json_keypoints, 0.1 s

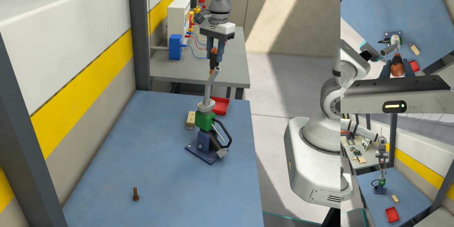R 464 -82 399, 0 -1 -100, 85 -52 1, 32. Base. Camera 383 816 744, 22 -81 -55, -97 -26 0
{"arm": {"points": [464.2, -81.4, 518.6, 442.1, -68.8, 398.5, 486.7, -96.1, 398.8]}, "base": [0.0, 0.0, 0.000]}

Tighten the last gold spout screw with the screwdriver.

{"arm": {"points": [464.8, -81.0, 514.5, 455.4, -62.6, 394.4, 475.4, -100.9, 394.7]}, "base": [0.2, 0.0, 0.000]}
